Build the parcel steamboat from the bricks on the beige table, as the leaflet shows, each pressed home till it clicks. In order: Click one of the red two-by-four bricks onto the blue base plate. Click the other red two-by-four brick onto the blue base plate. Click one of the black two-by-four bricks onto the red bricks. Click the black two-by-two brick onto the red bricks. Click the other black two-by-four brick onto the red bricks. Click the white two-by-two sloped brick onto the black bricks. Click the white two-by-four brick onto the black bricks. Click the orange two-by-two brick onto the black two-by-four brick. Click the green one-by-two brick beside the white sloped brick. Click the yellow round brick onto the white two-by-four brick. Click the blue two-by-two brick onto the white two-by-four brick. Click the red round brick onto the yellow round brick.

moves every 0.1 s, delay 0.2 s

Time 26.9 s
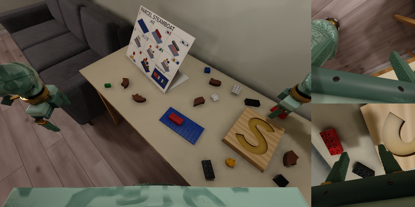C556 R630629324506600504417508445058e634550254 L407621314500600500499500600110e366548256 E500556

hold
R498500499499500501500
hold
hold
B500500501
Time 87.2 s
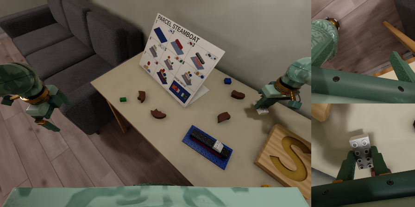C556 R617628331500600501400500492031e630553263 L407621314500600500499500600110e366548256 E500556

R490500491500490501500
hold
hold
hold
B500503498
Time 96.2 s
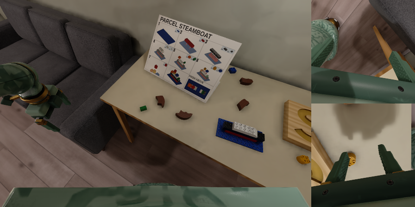C556 R652629262500600501443500418058e635523213 L407621314500600500499500600110e366548257 E500556

R532511476500502500500
R522512484500502499500
R511508492
hold
hold
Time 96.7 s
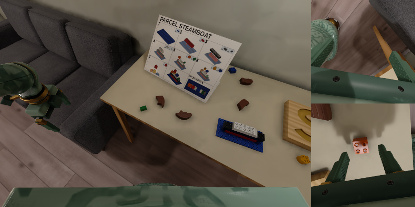C556 R670635248500600501438500421058e636527212 L407621314500600500499500600110e366548256 E500556

hold
R500506503500504500500
R500513506500508500500
R499518505499507500500
R500518503
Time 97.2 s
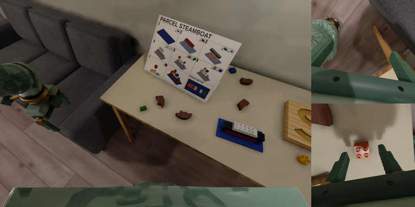C556 R671637248500600501436501423058e636528213 L407621314500600500499500600110e366548257 E500556

R500511501500501500500
hold
hold
R500500499500500500460
R500500499500500500460
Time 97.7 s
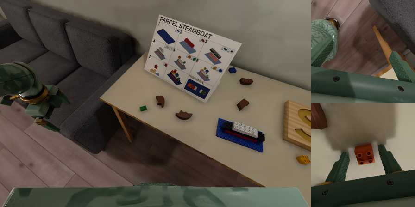C556 R671643250500600500431500427058e637532219 L407621314500600500499500600110e366548256 E500556

R500500500500500500460
R500499500500500500490
R500499500500500500490
R500500500500500500490
hold
hold
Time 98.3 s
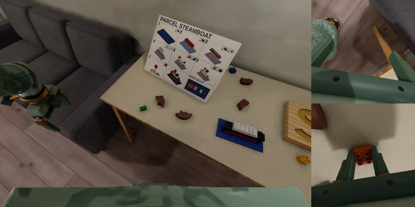C556 R671644250500600500431500427031e637532219 L407621314500600500499500600110e366548256 E500556

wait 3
R498484501
R494470504
R480468512500498500500
R466475523500496500500
R458482530500495500500e497489495
R456487532500495501500
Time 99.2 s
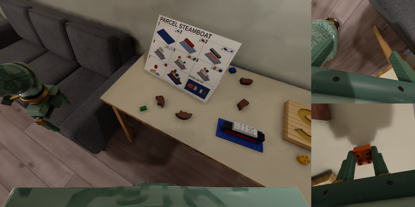C556 R668634252500600500432500426031e636526214 L407621314500600500499500600110e366548257 E500556

R455489532500495501500
R454490531500495501500
R454490531500495500500
R454491531500495500500
R455492532500495501500
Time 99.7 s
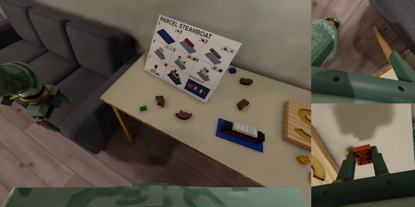C556 R644627268500600500439500421031e636523215 L407621314500600500499500600110e366548256 E500556

R455493532500495501500
R455493532501495500500
R454494531501495500500
R454496531500494500500
R455498532500494500500
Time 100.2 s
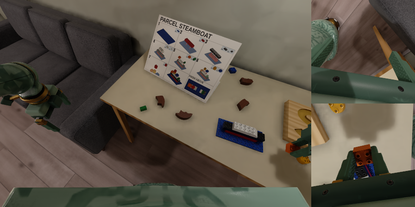C556 R620622285500600500447500415031e638529226 L407621314500600500499500600110e366548256 E500556

R454500533500495501500
R454501532500495501500
R455502531501495500500e487528546
R458503529501495500500
R466505523501496500500
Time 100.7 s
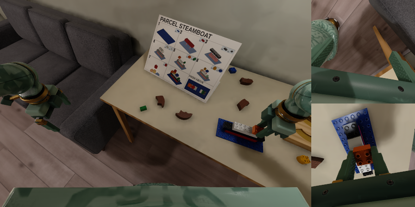C556 R596621302500600499455499410031e637546245 L407621314500600500499500600110e366548256 E500556

R476508515
R487506508500499500500
hold
hold
hold
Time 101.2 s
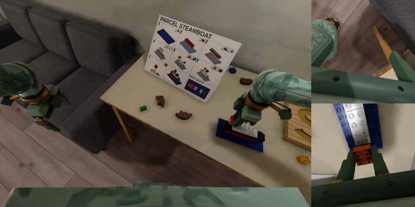C556 R580624312500600500460500408031e630555262 L407621314500600500499500600110e366548256 E500556

hold
R498502499501500500500
R496505498
R496508498
R498509499
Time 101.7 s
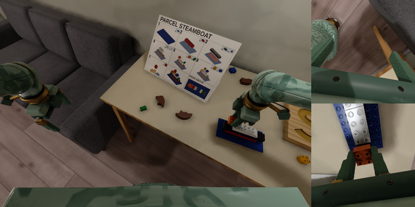C556 R580625312500600501461501408031e630555262 L407621314500600500499500600110e366548256 E500556

R501509500
R502508499
R502505499
R501503499
hold
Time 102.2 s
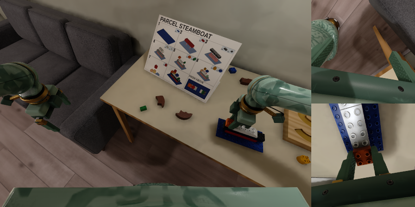C556 R579630312500600501461500408031e629557262 L407621314500600500499500600110e366548256 E500556

hold
R500499500
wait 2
R500500500
R500501500
R500503500
R500503499
R500504499
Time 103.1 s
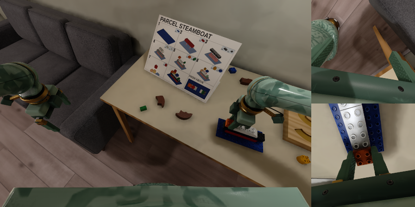C556 R579630312500600501461501408031e629558262 L407621314500600500499500600110e366548256 E500556

R500506499
R500508499
R500509499
R500508499
hold
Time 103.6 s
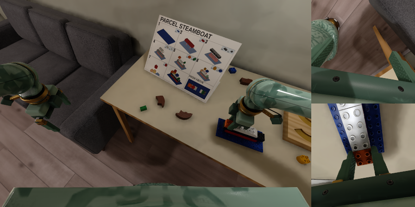C556 R580632312500600501461501408031e629558262 L407621314500600500499500600110e366548257 E500556

hold
R500504499
R500501499500500500528
R500500499
hold
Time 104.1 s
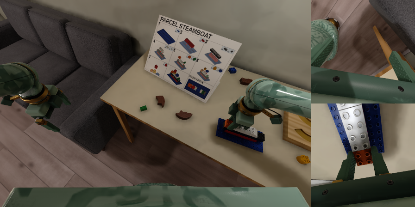C556 R579632312500600501461501408031e629558262 L407621314500600500499500600110e366548257 E500556

hold
R499497500
R496486502500501500500
R489476504500503500500
R472479508500508500500
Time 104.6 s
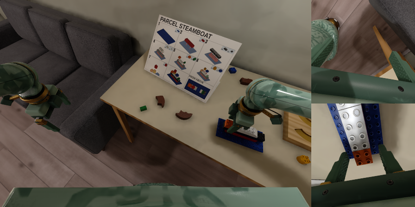C556 R579631312500600501461501408059e629558262 L407621314500600500499500600110e366548256 E500556

R456489512500513500500
R448496515500516500500
R447499515500516500500
R448501514500516500500
R448502514500516500500
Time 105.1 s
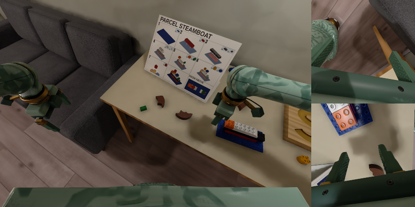C556 R560624317500600501443501418059e621561274 L407621314500600500499500600110e366548256 E500556

R448503515501515500500
R447504515501515500500
R447505514501516501500
R448505514501516501500
R448506515501516501500
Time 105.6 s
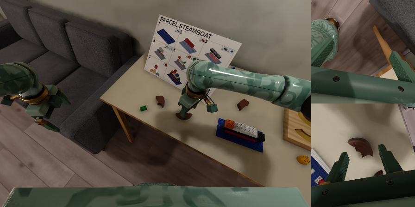C556 R532626325501600500422501437059e600565293 L407621314500600500499500600110e366548256 E500556

R448508515501516500500
R448508515501515500500
R448508515501515501500
R450509514501515501500
R453510513501515501500
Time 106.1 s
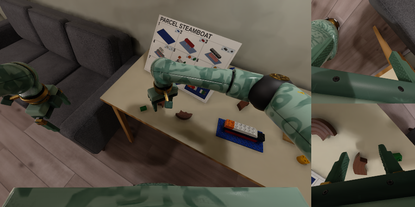C556 R504630333501600500407501463059e572567303 L407621314500600500499500600110e366548256 E500556

R463511511501511501500
R474511507501508501500
R488508504
hold
hold
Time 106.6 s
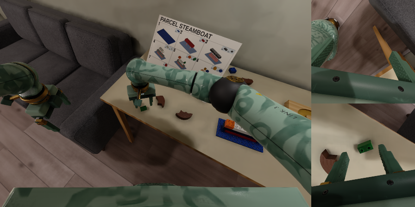C556 R484635338501600499401501483059e546568302 L407621314500600500499500600110e366548256 E500556

R501500500
hold
R500501500500496500500
R500503499500492500500
R501507499500489500500
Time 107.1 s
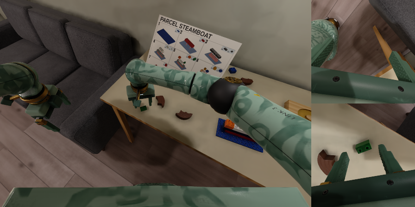C556 R484636338500600500402500482059e545569301 L407621314500600500499500600110e366548256 E500556

R501510499500488500500
R501514499500492500500
R501515499
R500510499
hold
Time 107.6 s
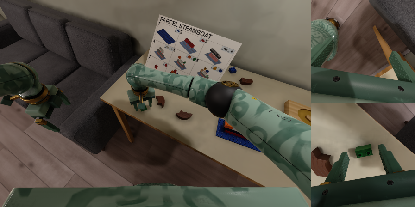C556 R484641338500600500406500466059e544571300 L407621314500600500499500600110e366548256 E500556

hold
R500499500500500500460
R501500500500500500460
R500500500500500501460
R500500500500500500469
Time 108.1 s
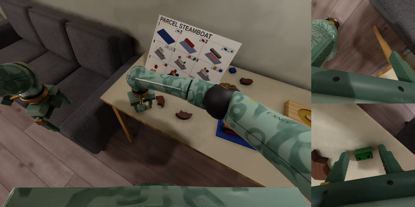C556 R484643338500600500406500466044e543572299 L407621314500600500499500600110e366548256 E500556

R500499499500500500500
hold
hold
hold
R500500500
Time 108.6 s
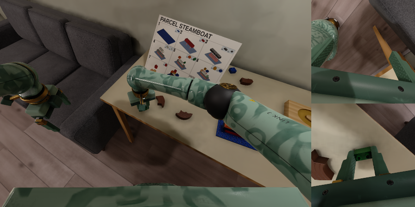C556 R484643338500600500406500466031e544572299 L407621314500600500499500600110e366548256 E500556

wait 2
R501485499
R505471498500499500500
R521468494500496500500
R537474489500493500500
R547481486499491500500
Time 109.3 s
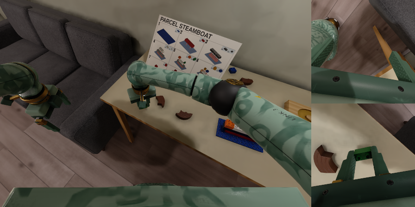C556 R486635337500600500406500465031e547570301 L407621314500600500499500600110e366548256 E500556

R551487484498490499500
R552490483499490499500
R552491483499490499500
R552492483499491499500
R552492484499491499500
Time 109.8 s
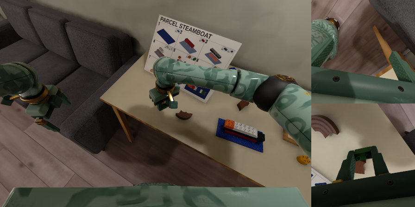C556 R511627330499600501414500450031e575567302 L407621314500600500499500600110e366548256 E500556

R552492483499490500500
R552492483499490500500
R553493483499490499500
R552494483499490499500
R552494483499490500500
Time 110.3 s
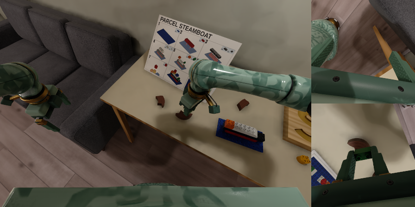C556 R538623322499600501424500435031e601564292 L407621314500600500499500600110e366548256 E500556

R552494483499490500500
R553496484499490499500
R553498483499490499500
R552499484499490500500
R552501483500490500500
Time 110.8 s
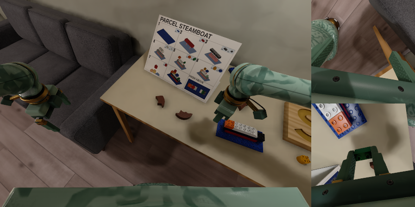C556 R565620314500600500437500422031e623558274 L407621314500600500499500600110e366548256 E500556

R552501483500491500500
R551501484500491499500
R550502485500490499500
R547503485499491500500
R538505487499493500500
